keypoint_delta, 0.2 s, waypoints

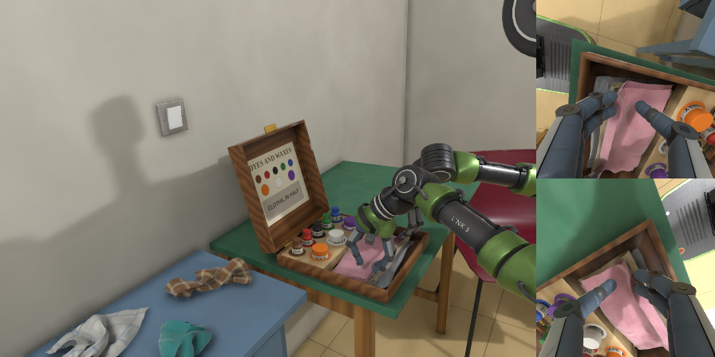R 318 520 917, -11 99 9, 45 13 -88, 24, tips 0 -21 146, 12 20 147, -12 20 147. L 193 518 765, -10 99 9, -87 -13 47, 24, tips 0 21 145, 12 -20 147, -12 -20 147. Base. Camera 1357, -3 34 94, 100 10 0

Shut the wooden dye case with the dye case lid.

R500487500500501502504501494t500497500i500503500m500503500 L498487502497501500506501496t500503500i500496500m500496500 B500500500
